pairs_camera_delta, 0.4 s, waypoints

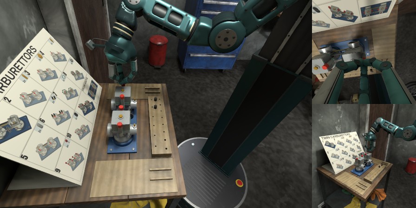R -116 -84 594, -8 69 72, 58 -56 59, 0, tips 0 -8 151, 6 4 150, -6 3 150. Base. Camera 520, 8 -69 -72

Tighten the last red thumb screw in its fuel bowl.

position x=+0 y=+7 z=+7 rotation rx=-3.8 ry=+33.3 rz=+34.5 grip=+19 thumb thumb_x=+0 thumb_y=+20 thumb_z=-13 index index_x=-24 index_y=-14 index_z=-18 middle middle_x=+25 middle_y=-14 middle_z=-19 | base forward=+0 left=+0 turn_left=+0.0
